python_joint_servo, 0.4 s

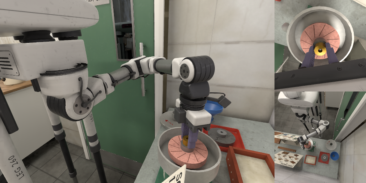R joints -83 95 77 129 78 97 98, 582 108 201, 0 0 -100, 56 -83 0, 30. Torso joints 654. Base. Camera 595 -263 513, -40 83 -38, 91 42 -5
arm.servo_j([-1.446, 1.650, 1.337, 2.259, 1.353, 1.698, 1.706])
arm.gripper.move(0.030)
torso.move(0.654)
base.move(0.000, 0.000, 0.000)

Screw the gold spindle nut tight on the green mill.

arm.servo_j([-1.453, 1.659, 1.343, 2.261, 1.348, 1.680, 2.171])
arm.gripper.move(0.000)
